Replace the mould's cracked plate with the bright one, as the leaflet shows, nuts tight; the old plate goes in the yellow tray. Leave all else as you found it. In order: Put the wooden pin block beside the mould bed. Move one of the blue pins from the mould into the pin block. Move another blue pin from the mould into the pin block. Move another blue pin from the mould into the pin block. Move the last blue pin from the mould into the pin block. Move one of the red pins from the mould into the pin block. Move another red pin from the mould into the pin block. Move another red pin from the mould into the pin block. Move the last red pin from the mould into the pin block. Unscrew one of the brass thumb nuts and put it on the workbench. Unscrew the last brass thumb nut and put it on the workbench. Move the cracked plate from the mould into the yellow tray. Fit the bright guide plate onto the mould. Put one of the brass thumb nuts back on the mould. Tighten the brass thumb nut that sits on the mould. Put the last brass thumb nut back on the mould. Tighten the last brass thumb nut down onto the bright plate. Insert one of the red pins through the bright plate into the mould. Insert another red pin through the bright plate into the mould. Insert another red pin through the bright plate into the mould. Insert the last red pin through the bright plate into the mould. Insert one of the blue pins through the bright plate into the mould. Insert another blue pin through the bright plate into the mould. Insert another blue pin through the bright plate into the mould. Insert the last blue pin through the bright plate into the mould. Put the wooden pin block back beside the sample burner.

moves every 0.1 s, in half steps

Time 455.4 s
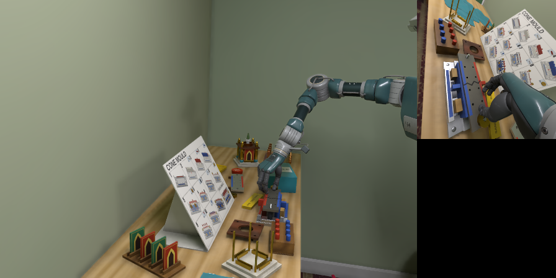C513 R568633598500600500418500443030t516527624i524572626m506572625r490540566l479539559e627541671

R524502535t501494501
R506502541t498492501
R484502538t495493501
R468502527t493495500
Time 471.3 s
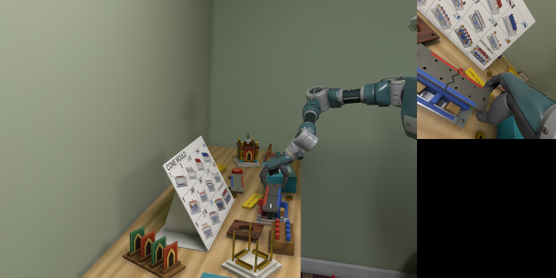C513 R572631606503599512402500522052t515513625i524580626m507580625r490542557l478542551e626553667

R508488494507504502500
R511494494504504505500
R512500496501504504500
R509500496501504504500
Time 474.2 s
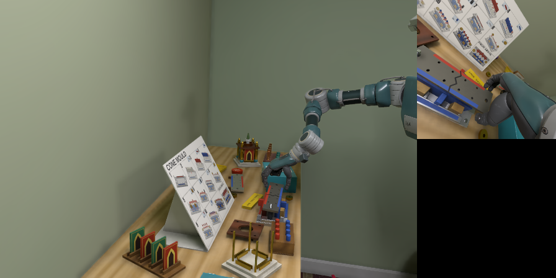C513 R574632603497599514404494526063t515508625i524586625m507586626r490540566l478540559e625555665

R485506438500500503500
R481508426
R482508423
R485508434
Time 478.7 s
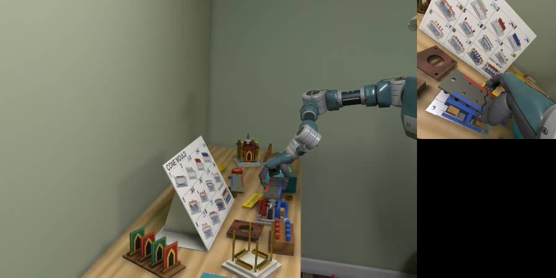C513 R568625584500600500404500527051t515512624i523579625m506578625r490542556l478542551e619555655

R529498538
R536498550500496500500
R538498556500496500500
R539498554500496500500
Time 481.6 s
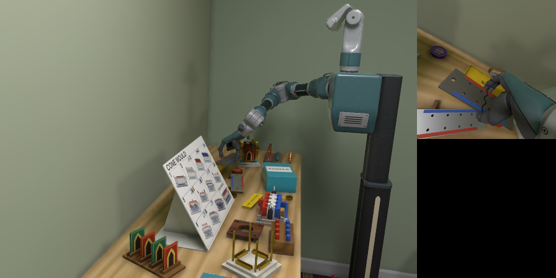C513 R530625672500600500412500547051t515512624i523578625m507579626r490543556l478542551e597553727

hold
Rt502517498
hold
hold
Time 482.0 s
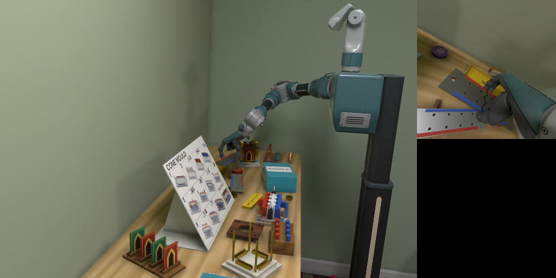C513 R531625671500600500412500547051t515512624i523578625m507578626r490543556l478542551e597553727

hold
hold
R492502506
R481510517
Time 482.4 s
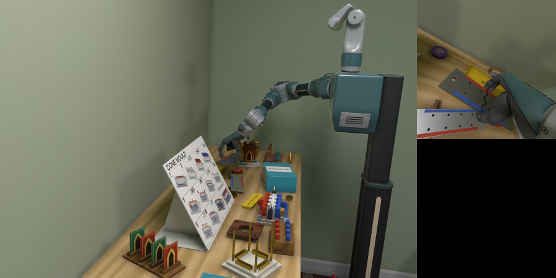C513 R530625672500600500412500547051t515512624i523578625m507578626r490543556l478542551e597553727

R466520534500498500500
R454526548500496500500
R444530558500496500500
R438532560501496502500
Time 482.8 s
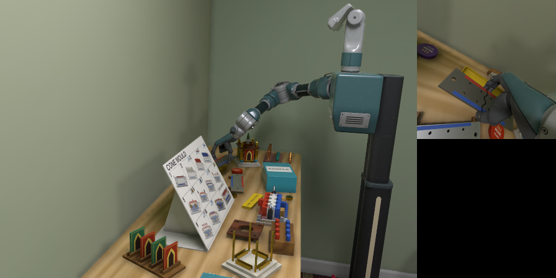C513 R520631681500600500411500545051t515512624i523578625m507578626r490543556l478542551e598554727

R440530556501496502500
R448526550
R464518538
R475512524501498502500
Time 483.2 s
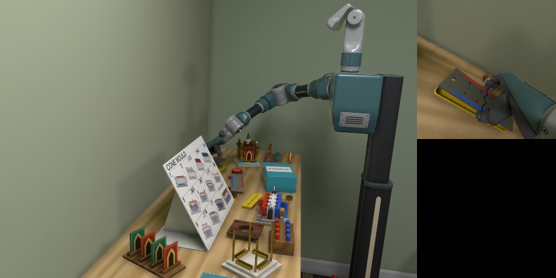C513 R509637692500600500410500543051t515512624i523578625m507578626r490543556l478542551e596556725

R489504509
hold
hold
hold
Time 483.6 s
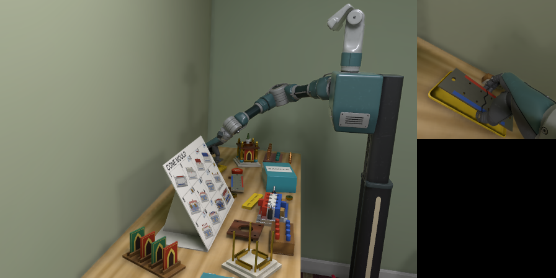C513 R508638694500600500409500542051t515512624i523578625m507578626r490543556l478542551e596556725

hold
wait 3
R503502500494500502500
R502510503491498504500
R503522508488498507500
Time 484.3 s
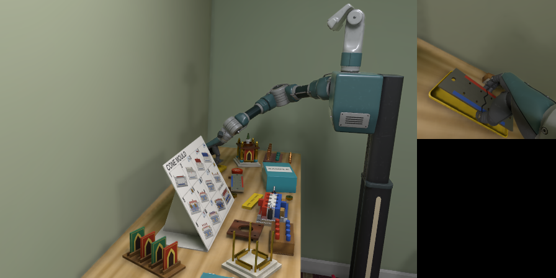C513 R508639694498600497409500542051t515512624i523578625m507578626r490543556l478542551e597557726

R502528506488498507500
R501532504491500504500
R500526500
R502516496
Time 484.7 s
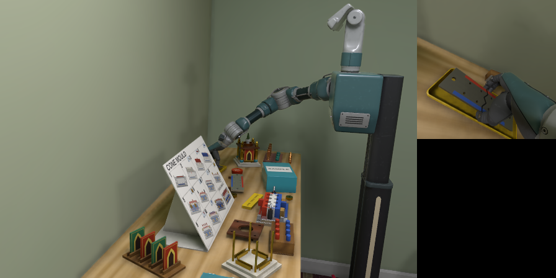C513 R507646695495599490409500541051t515512624i523578625m507578626r490543556l478542551e599561726

hold
hold
hold
R502500499
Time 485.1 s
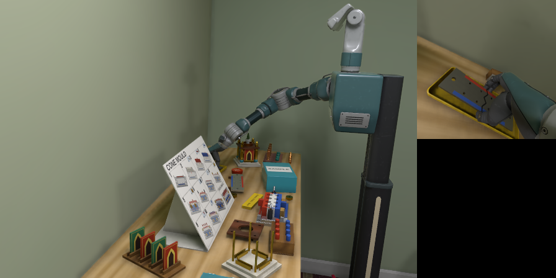C513 R508647695495599491409499541051t515512624i523578625m507578626r490543556l478542551e599561726

R502504499
R502508499
R502510499
R502496499
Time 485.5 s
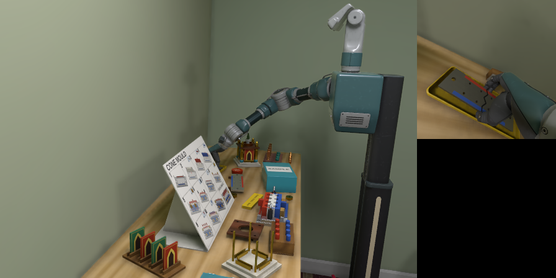C513 R507647695495599491409499541051t516512624i523578625m507578625r490543556l478542551e598562725

R503496498
hold
hold
hold
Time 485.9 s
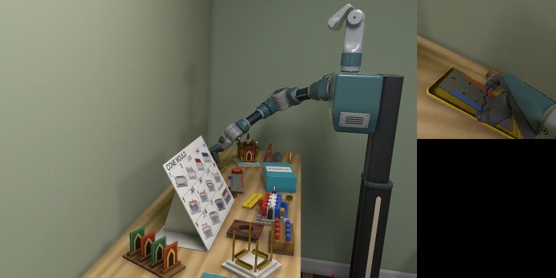C513 R508647695495599491409499541051t516512624i523578625m507578626r490543556l478542551e599561725

hold
Rt500513499i500493500m499494499
Rt500504500i500498500m500498500
R502496496t500499500i500501500m500501500
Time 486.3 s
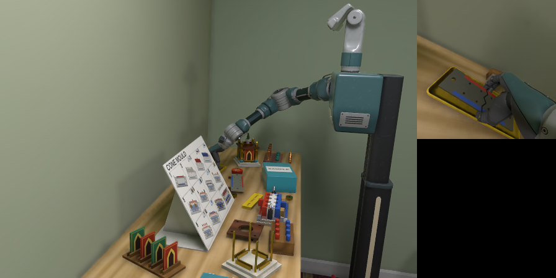C513 R508647695495599491409499541052t515512625i523579626m507578626r490543556l478542551e599561725

R503494498t500498500
R502492499t500498500i500502500m500502500
R502488499t500497500i500502500m500503500
R500480497t500498500i500504500m500505500r500499502l500498504
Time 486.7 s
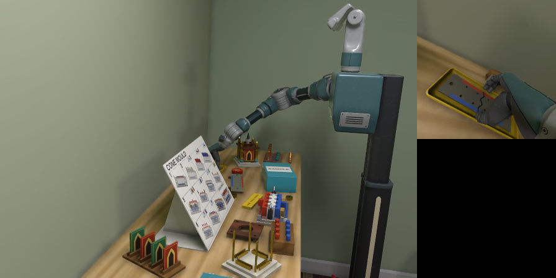C513 R508646695495599491409499541056t515510625i523581626m507581626r490543556l478542551e599561726

R502474496t500499500r500498506l500499503
R502480499r500499504l501498506
R502490499l500499503
Rr500500502l500500503
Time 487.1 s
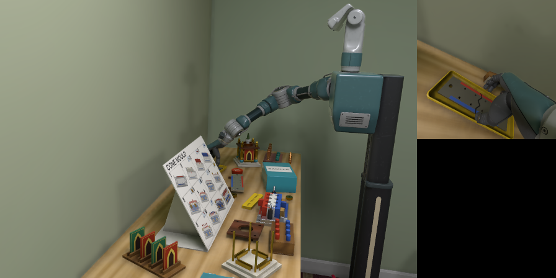C513 R508642695495599491409499541060t515509625i523584626m507584626r490541561l478540556e599559727

Rl500500502
R502500496t500498500i500503500m499503500r500500502
R505498494500506500500r500500502l501500502
R507498490500512500500r500500502
